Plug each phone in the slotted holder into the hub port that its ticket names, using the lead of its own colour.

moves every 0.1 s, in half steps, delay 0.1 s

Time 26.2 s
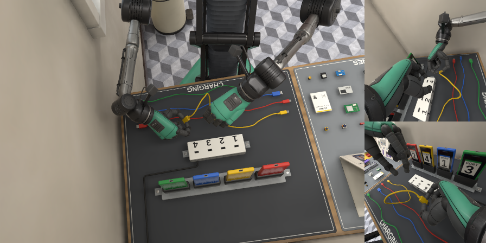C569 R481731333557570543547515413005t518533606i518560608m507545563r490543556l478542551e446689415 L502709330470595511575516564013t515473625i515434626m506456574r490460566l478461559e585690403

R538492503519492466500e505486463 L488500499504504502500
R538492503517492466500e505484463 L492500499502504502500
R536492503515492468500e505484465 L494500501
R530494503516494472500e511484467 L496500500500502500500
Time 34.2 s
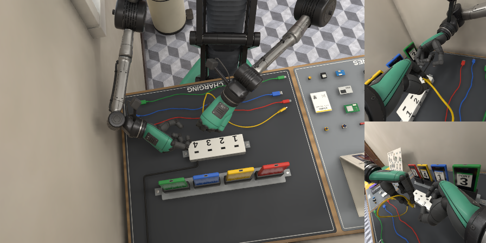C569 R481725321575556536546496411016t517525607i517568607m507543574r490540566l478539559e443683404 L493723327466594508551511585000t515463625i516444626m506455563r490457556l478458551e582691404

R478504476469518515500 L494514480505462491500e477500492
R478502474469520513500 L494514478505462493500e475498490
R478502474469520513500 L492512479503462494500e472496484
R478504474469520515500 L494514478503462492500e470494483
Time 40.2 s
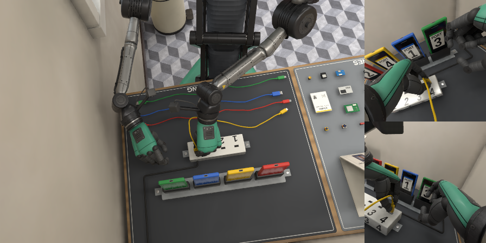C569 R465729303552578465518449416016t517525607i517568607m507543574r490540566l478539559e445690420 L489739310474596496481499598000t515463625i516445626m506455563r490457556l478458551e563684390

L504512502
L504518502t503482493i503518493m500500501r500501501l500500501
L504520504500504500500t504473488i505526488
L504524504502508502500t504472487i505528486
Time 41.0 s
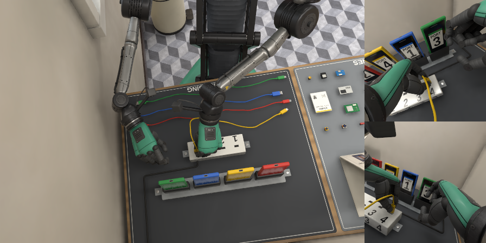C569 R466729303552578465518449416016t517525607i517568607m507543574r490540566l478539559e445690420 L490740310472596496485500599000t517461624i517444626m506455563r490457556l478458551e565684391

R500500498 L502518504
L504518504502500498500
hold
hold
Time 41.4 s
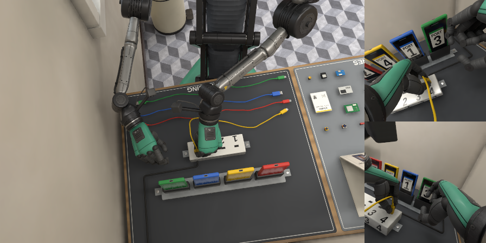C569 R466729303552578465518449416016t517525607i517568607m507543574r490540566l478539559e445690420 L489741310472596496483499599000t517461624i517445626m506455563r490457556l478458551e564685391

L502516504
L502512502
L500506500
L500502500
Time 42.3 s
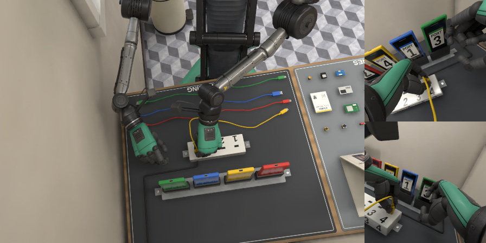C569 R465729302552578465518450416016t517525607i517568607m507543574r490540566l478539559e445690420 L489741310473596497483498599000t516462624i517445626m506455563r490457556l478458551e564684391

hold
L500496498
L500494498
hold
hold
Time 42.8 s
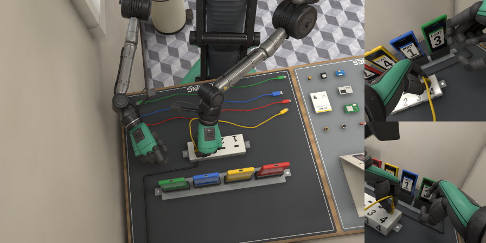C569 R465729302552578465518450416016t517525607i517568607m507543574r490540566l478539559e445690420 L489741310473596497483498599000t516462624i517445626m506455563r490457556l478458551e564684391

R501500508502500502500t500501500 Lt501486495i502515494
R499500516505502506500 Lt500499500i500499500
R497498532505504512500 Lt500501500
R496498547507504515500 Lt500501500i500498500
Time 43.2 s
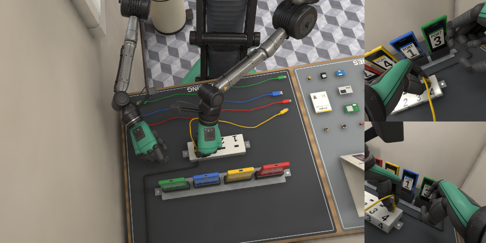C569 R465729304550580466519452414015t517526607i517568607m507543574r490540566l478539559e445690422 L489740309473596497483498599000t515464625i517444626m506455563r490457556l478458551e564684391

R496498563512506521500 L502494502t501501499i500498500
R495500573514508525500 L504488502t501501499i500497500
R489502577517510529500 L508476503t501507499i499492499m500501504r500502503l501502502
R481506572517510529500 L512462505t500508500i499492499r500501503l500501503
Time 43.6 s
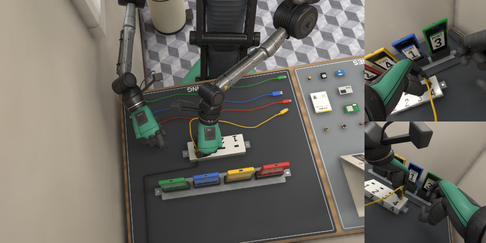C569 R463729318535589471521462410015t517526607i517568607m507543574r490540566l478539559e441691434 L490738309473596497483499598002t516466624i517441626m506455563r490457556l478458551e564684391

R468512563517510531500e505500552 L513450511m500501508r500502507l500501503e526502498
R457520554517510531500 L514442517i499497500m500500505
R446526543517510531500 L510442523t499501500m500499504r500500504l501502503
R439530536517510531500 L508448525m500500502r500500502l501502503
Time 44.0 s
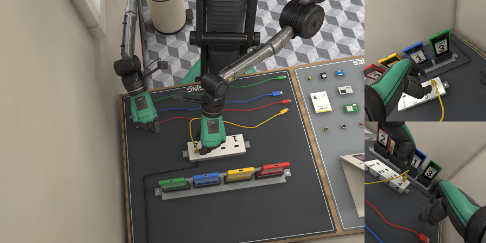C569 R455732331513597480520478405015t517526607i517568607m507543574r490540566l478539559e441691446 L492727312473596496483499598013t516473624i516434625m507456570r490459563l478460555e569685391

R435534532517510531500 L504462524m500500503r500500502l501501503
R436534528517510529500 L503476516
R446528523514508525500 L503488510500504500500l500500502
R457522518512506521500 L503494506498506500500m500500501r500501501
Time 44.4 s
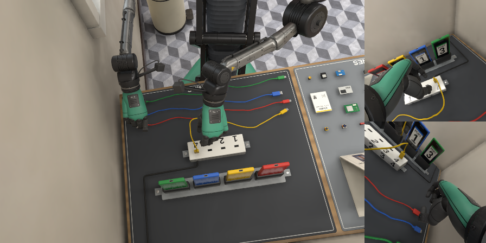C569 R442739338492599492517493402015t517526607i517568607m507543574r490540566l478539559e440691449 L493720316473596497483499599013t515473624i515433625m507456573r490459565l479461558e571686392

R471516513507504515500 L503496508494508501500l500500501
R483510508505504510500 L505494512492512501500
R492504503 L505492516488516501500
L508492517488518501500
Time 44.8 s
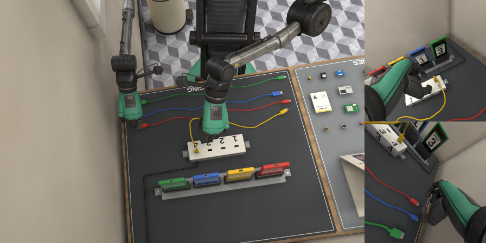C569 R436742341483599498514500401015t517526607i517568607m507543574r490540566l478539559e439690450 L494719318472596494490503599013t515473624i515433625m507457574r490460566l478462559e575687393

L505492516488518501500
L505494514490516501500
L503496510492512501500
L503496508496508502500
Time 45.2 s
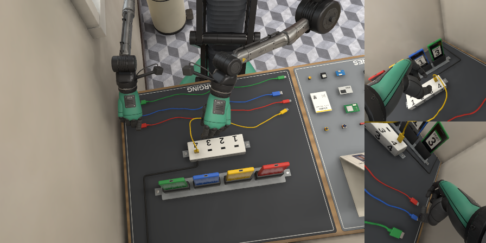C569 R436742341483598498514500401015t517526607i517568607m507543574r490540566l478539559e439690449 L495718321471595490502511599013t515473624i515433625m507457574r490460566l479462559e581687396

hold
hold
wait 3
L500502500
hold
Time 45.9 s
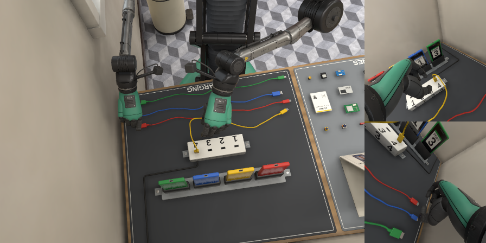C569 R436742341483599498514500401015t517526607i517568607m507543574r490540566l478539559e439690449 L495718321469595490504512599013t515473624i515433625m507457574r490460566l478462559e583687396

hold
hold
R500512500
R500526498
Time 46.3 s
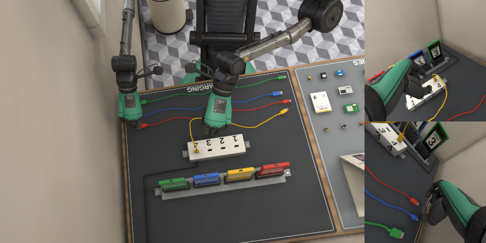C569 R436742341483599498514500401015t517526607i517568607m507543574r490540566l478539559e439690449 L495718321469595490504512599013t515473624i515433625m507457574r490460566l478462559e583687396

R497542494
R497552490500500502500
R499550492
R500538496
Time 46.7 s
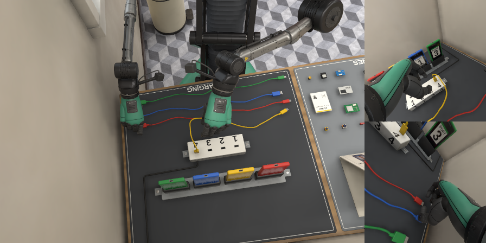C569 R436751340482598498514501401015t517526607i517568607m507543574r490540566l478539559e440691447 L495718321469595490504512599013t515473624i515433625m507457574r490460566l479462559e583687396

R498526498
R500520500
R500514500
R500510502
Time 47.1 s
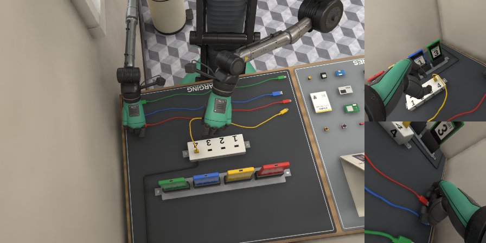C569 R436756339482598498514500401015t517526607i517568607m507543574r490540566l478539559e441691446 L495718321469595490504512599013t515473624i515433625m507457574r490460566l478462559e583687396

Rt500501500
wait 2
Rt500503500i500498501
Rt501505500i501496501
Ri501495501
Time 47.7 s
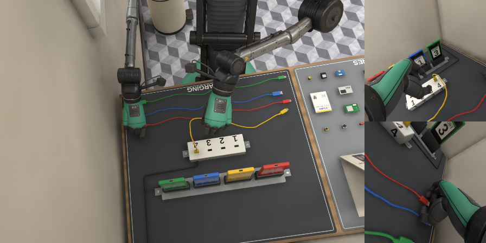C569 R436757339482598498514501401014t517527607i517567607m507543574r490540566l478539559e441692446 L496718321469595490504512599013t515473624i515433625m507457574r490460566l479462559e583687396

Ri501495500
Ri500495500
Ri500495500
R498506502t500502500i500496501
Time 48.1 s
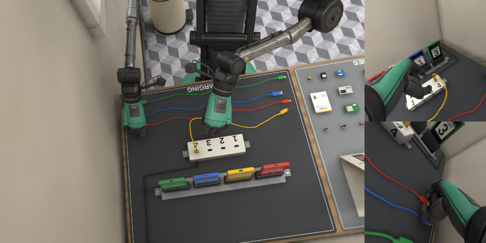C569 R436757339482598498514500401006t518531607i518561607m507543574r490540566l478539559e441692446 L496718321469595490504512599013t515473624i515433625m507457574r490460566l479462559e583687396

Rt500503500i501496501
Rt500501499i500499500
Rt501504497i501496497m500500498r500500498l501501498
Rt501507496i501493496m500500497r500500497
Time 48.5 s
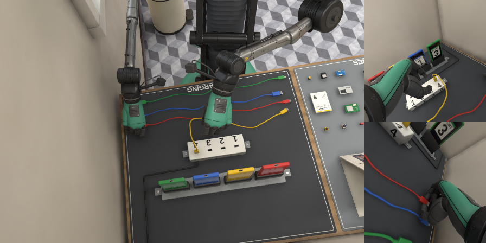C569 R436757339482598497514500401005t518532607i518560608m507543574r490540566l478539559e441692446 L496718321469595490504512599013t515473624i515433625m507457574r490460566l478462559e583687396

Rm500500497l501501497
Rt500508497i501491497m500500497r500500497
Rm500500497r500500497l500500498 L500498502498502500500
R500500502m500500497l500500498 L502498504496504500500
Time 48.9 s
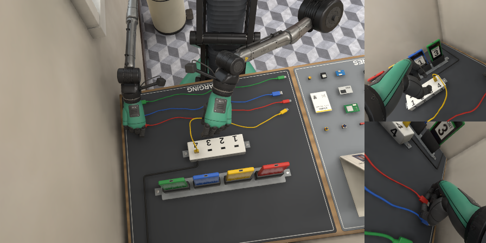C569 R436757339482598497514500401004t518533606i518560607m507543570r490540562l479540556e441692446 L495718321469595490504512599013t515473624i515433625m507457574r490460566l479462559e583687396

R500492504t500508496m500500497r500500497l500500498 L505498510494506501500
R506480503502498498500 L507496511492508501500
R518466502503496494500t500505497i501494497m500500497r500501497l500501498 L508494517490512501500
R536456501507492489500t500503498i501496498m500500497l500501498 L510492519488514501500
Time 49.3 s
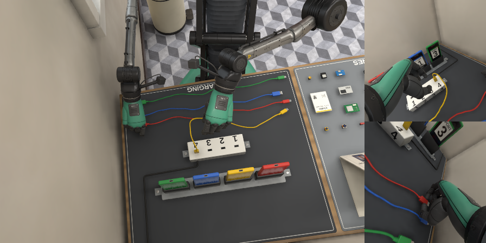C569 R436755339483599498515501401004t518533606i518559608m507543567r490540559l479540554e441691446 L496717323468594487509517598013t515473624i515433625m507457574r490460566l478462559e586688398

R558452501511486485500e499500488 L512492523488516501500
R576450499512482481500m500501498r500501499l500501499 L514492521488518501500
R588450500514480475500 L514492521488518501500
R588452500516480472500i501494497m500501499r500501499 L512492521486516501500e543488508
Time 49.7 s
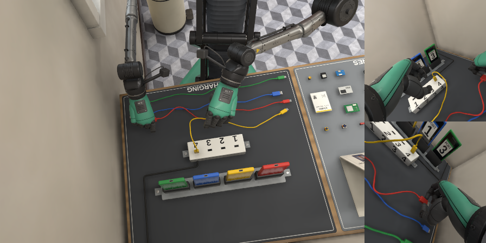C569 R450745339495600504525505403004t518533606i518560608m507544564r490541557l478541552e440691444 L499715327466592482520525595013t515473624i515433625m507457574r490460566l479462559e594687400

R584456500518478472500t500504498r500501499l500500499 L510492523486516501500e541488508
R578462499518478472500t500505497i501493496 L512492521486518501500
R568470498516478472500t500506497i501492496 L512494521488518501500
R558476497516478472500t501507496i502491495 L512492521488516501500
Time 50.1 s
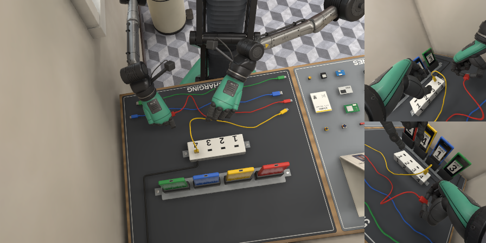C569 R467736339513598515541509409004t518533606i518559608m507545563r490542556l478542551e441692437 L501714331463590478531535588013t515473624i515433625m507457574r490460566l478462559e602684402

R550480497518480472500t501508496 L512492523488516501500
R548484498518480472500t500507496 L512492523486518501500
R546486498516478472500t500504498i501494497m500501499r499501499 L512492521486518501500
R546486496516478472500i500495498m500501500r499501500 L514492521488516501500
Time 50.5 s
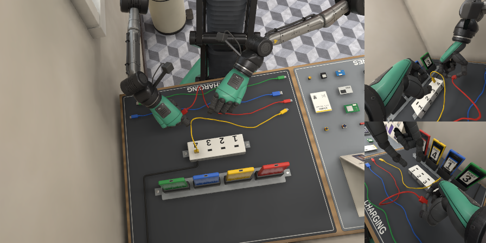C569 R479732339528591529555509417004t518533606i519559608m507545563r490542556l478541551e443691428 L504712336460588474541543580013t515473624i515433625m507457574r490460566l479462559e610681404

R546486496516480472500 L512492521488516503500
R546486498516480472500m500500501 L512494519488516503500
R546486498516478472500l501500501 L510494517488514501500
R546486498516478474500e507482447 L507494515490512501500
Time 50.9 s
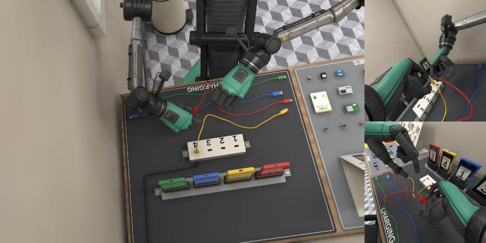C569 R489729339540581543569505428005t518533606i518560608m507545563r489543556l478542551e446690418 L506711340455585471549550571013t515473624i515433625m507457574r490460566l479462559e616678407

R544486498514482477500e497480450 L505496510494508501500
R534490497512486481500t500505498i501494498e496480458 L505498506
R524492498509490485500t500504498e499484468 L502498502498502500500
R516494499505492489500e500488478
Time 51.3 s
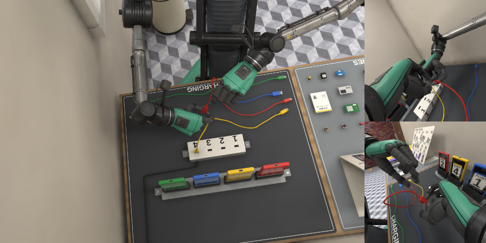C569 R498726339545569556578499437005t518533607i518559608m507545563r489543556l478542552e447686408 L507710342454584470552553567013t515473624i515433625m507457574r490460566l478462559e619676408

Re499494490 L500500500
hold
hold
hold
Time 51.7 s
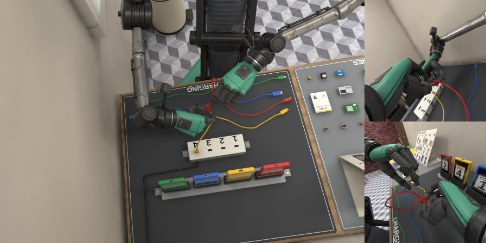C569 R499726338546567558579498439005t518533607i518559609m507545563r489543556l478542552e447684405 L507710342453583470553553566013t515473624i515433625m507457574r490460566l479462559e619676408

hold
hold
hold
hold
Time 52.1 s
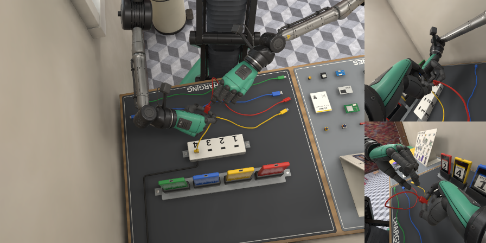C569 R499726338546567558579498439005t518533607i518559609m507545563r489543556l478542552e447684405 L507710342454583470553553566013t515473624i515433625m507457574r490460566l478462559e619676408

hold
hold
hold
hold
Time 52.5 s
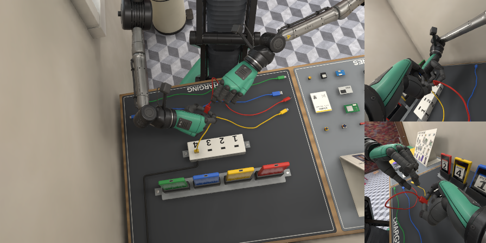C569 R499726338546567558579498439005t518533607i518559609m507545563r489543556l478542552e447685405 L507710342453583470552553566013t515473624i515433625m507457574r490460566l478462559e619676408

hold
hold
hold
hold
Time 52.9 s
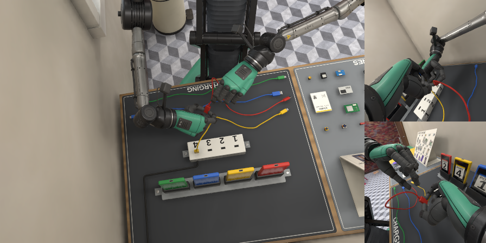C569 R499726338546567558579498439005t518533607i518559609m507545563r489543556l478542552e447685405 L507710342453583470552553566013t515473624i515433625m507457574r490460566l478462559e619676408

hold
hold
hold
hold
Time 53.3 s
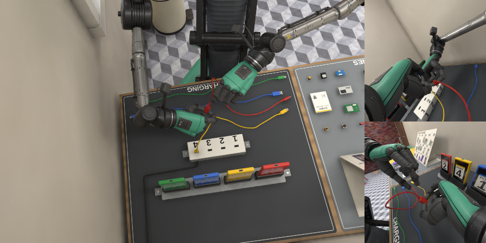C569 R499726338546567558579498439005t518533607i518559609m507545563r489543556l478542552e447685405 L507710342453583470552553566013t515473624i515433625m507457574r490460566l478462559e619676408

hold
L496504500500498500500
L492510499500496502500
L484520495500494504500
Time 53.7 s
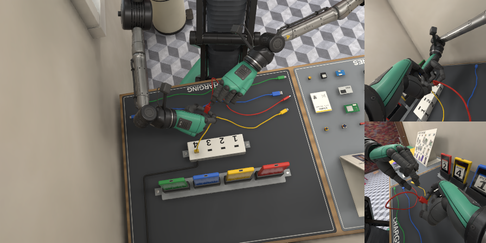C569 R499726338546567558579498439005t518533607i518559609m507545563r489543556l478542552e447684405 L506710342454583470552553567013t515473624i515433625m507457574r490460566l478462559e619676408

L477528494501492506500
L475530494499490506500
L479528494498492504500
L485522493
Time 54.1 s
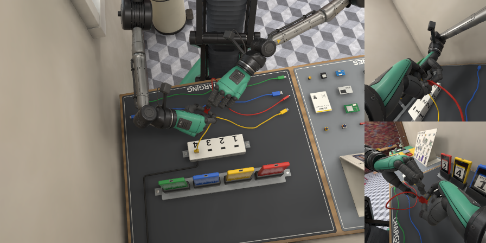C569 R499726338546567558579498439005t518533607i518559609m507545563r489543556l478542552e447685405 L502716340452581467546555569013t515473624i515433625m507457574r490460566l478462559e612682413

L489518495
R502500500 L493512495
L496506496
hold
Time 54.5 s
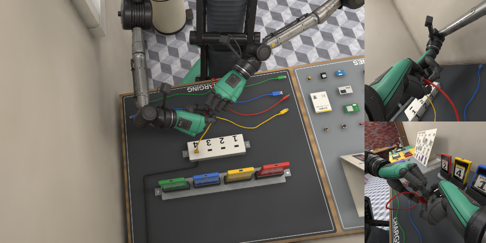C569 R499726338546567558579498439005t518533607i518559609m507545563r489543556l478542552e447685405 L500719339452581466545556570013t515473624i515433625m507457574r490460566l478462559e608685415

hold
Lt500498500i500502500
Lt500496500i500504500
L500500500
Lt500496500i500504500
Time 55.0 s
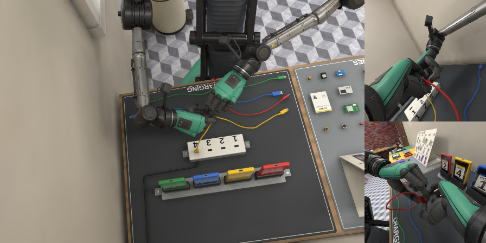C569 R499726339546567558579498439005t518533607i518559609m507545563r489543556l478542552e447685405 L500719339452581466545556570011t515472624i515435625m507457574r490460566l478462559e607686415

Lt500497500i500504500
Lt500497500i500504500
Lt500497500i501504500
Lt500497500i501504500
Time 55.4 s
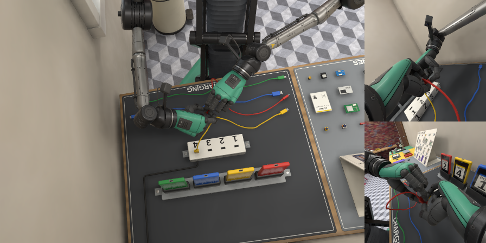C569 R499726339546567558579498439005t518533607i518559609m507545563r489543556l478542552e447685405 L500720339452581466545556570004t515467624i516440625m507456574r490460566l478462559e607686415

Lt500497500i501504500
Lt500496500i500504500
Lt500501500i500505500
Lt500497499i500503499
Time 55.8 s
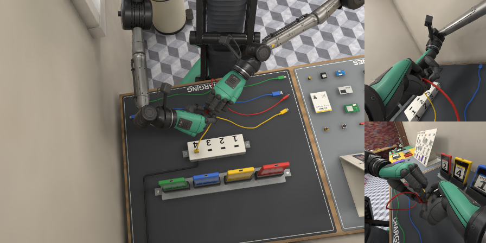C569 R499726338546567558579498439005t517533607i518559609m507545563r489543556l478542552e447685405 L500720339452581466545556570000t515465624i516444626m507456574r490460566l478462559e607686415

Lt501491497i502508496m500500498r500499498l500499498
Lt501485495i502512494m500500497r500500497l501499497
Lm500500497
Lm500500497r500500497l501499497
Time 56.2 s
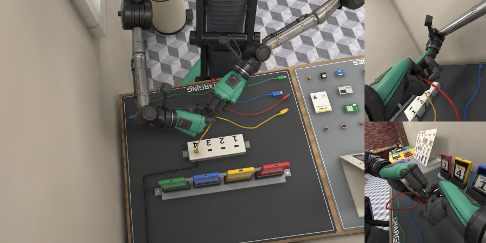C569 R499726338546567558579498439005t518533607i518559609m507545563r489543556l478542552e447685405 L500720339452581466545556570000t515464624i516445625m507456572r490460564l479461557e607686415

Lm500500497r500500497
Lm500500497l500500498
Lm500500497r500500497l500500498
Rr500499500
Rt500502499i500498498m500499503r500499502l500500501 Lt501489496i502511496m500500497r500499497l500499498
Rt500497501i500504499m500498507r500499503l501497503 Lt501490497i502510497m500500497l500499498
Rt500493501i499509499m500500507r500499505l500499504 Li502509497m500500497r500499498
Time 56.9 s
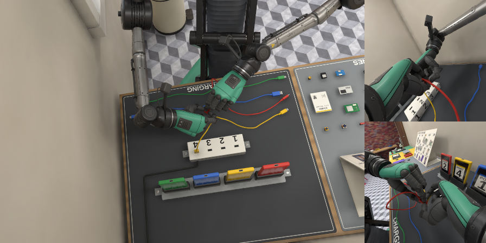C569 R499726338546567558579498439005t518533607i518559609m507545564r490543557l478542552e447685405 L500720339452581466545556570000t515464624i516445625m507456567r490459559l479460553e607686415

Rt500492501i499509499m500500506l500499503 Lt501491497m500499498l500499499
Ri499506500m500500505l500500502 Lm500499498r499499499
Rt499498499r500500502l500500502 Lr499499499
Rr500500502
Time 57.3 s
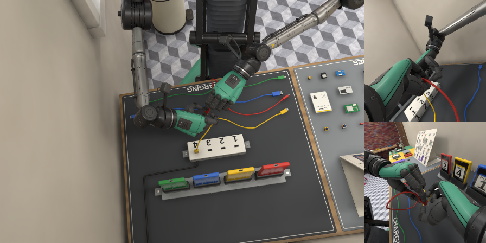C569 R499726339546567558579498439016t518526608i517568607m507544571r490542562l478540556e447685405 L500720339452581466545556570000t515464624i517445625m507456564r490459557l478459551e607686415

Rt500501499r500500502l501500502
R498496496r500500502
R493490491l501500502
R486482483r500499501
R482476476500502498500r500499501l500500501
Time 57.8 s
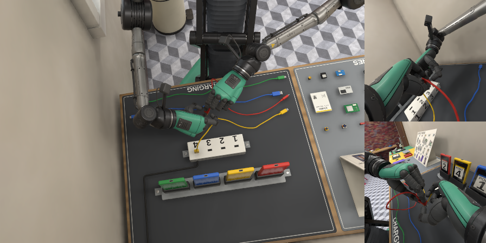C569 R499725338546567558579498439016t517525607i517569608m507544574r490542565l479540558e447684405 L500720339452581466545556570000t515464624i517445625m507455563r490458556l478458551e607686415

R477476466495508494500 L502502496504496500500
R476482460491514491500r500499501 L503504492506492499500t502491498i501508497r500499499
R476492456487518487500 L507506483512484499500
R478502454482524484500 L508512477518478496500
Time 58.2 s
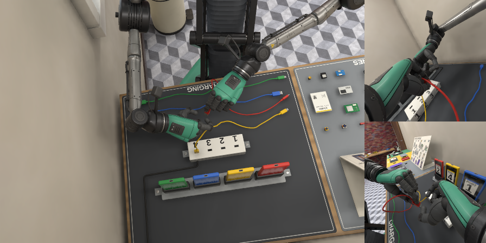C569 R494721331551567553576493435016t517525606i517569608m507544574r490541566l478539559e446682402 L500720338453582467544554572000t515464624i517445625m507455563r490458556l478458551e607686414

R480508454480528480500 L511514471522474496500e477510486
R480512456480528480500e499506508 L511516467524470496500e470510483
R480512454480528480500e494502505 L513518465524468494500
R480510452478530480500e502500502 L513516465524468494500
